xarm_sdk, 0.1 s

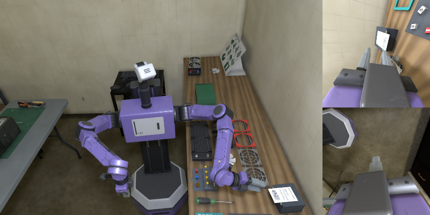R 578 -112 984, 0 0 -100, 100 -1 0, 0. L 588 526 962, 10 91 -39, -6 -39 -92, 34. Base. Camera 1177 101 1964, -78 -1 -62, 5 100 -8
right.set_servo_cartesian([577.8, -112.5, 983.7, 179.9, 0.1, 89.2])
right.set_gripper_position(0)
left.set_servo_cartesian([587.6, 525.8, 962.2, -113.2, 0.7, -6.8])
left.set_gripper_position(308)
base.move(0.0, 0.0, 0.0)

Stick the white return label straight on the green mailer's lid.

right.set_servo_cartesian([578.1, -112.6, 983.6, 180.0, 0.1, 89.2])
right.set_gripper_position(3)
left.set_servo_cartesian([593.7, 554.5, 950.7, -110.1, -0.1, -1.5])
